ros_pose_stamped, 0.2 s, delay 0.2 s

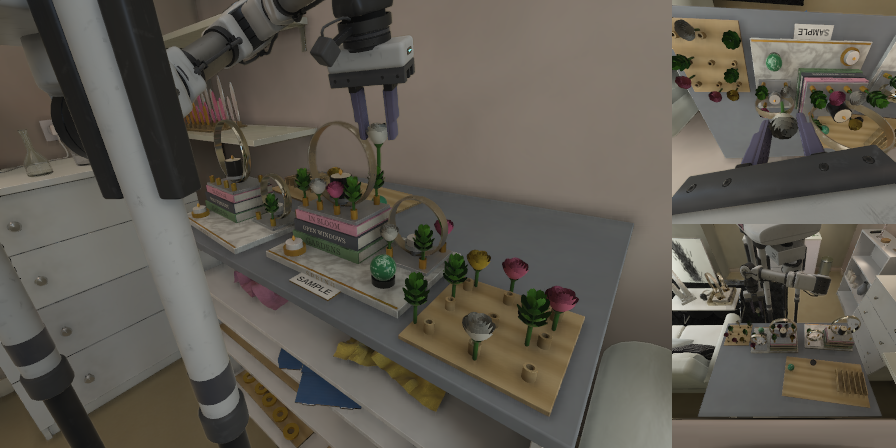R 393 -330 278, 25 -7 -97, 23 97 -1, 35. Base. Camera -133 -405 351, 88 26 -39, 25 -96 -7
pose: {position: {x: 0.3930, y: -0.3295, z: 0.2778}, orientation: {x: 0.117, y: 0.985, z: -0.019, w: 0.129}}
gripper: {position: 0.0349}
base: {forward: 0.0000, left: 0.0000, turn_left: 0.000}

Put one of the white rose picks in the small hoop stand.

pose: {position: {x: 0.4642, y: -0.2498, z: 0.3288}, orientation: {x: 0.124, y: 0.984, z: -0.014, w: 0.129}}
gripper: {position: 0.0329}
base: {forward: 0.0001, left: 0.0001, turn_left: 0.000}
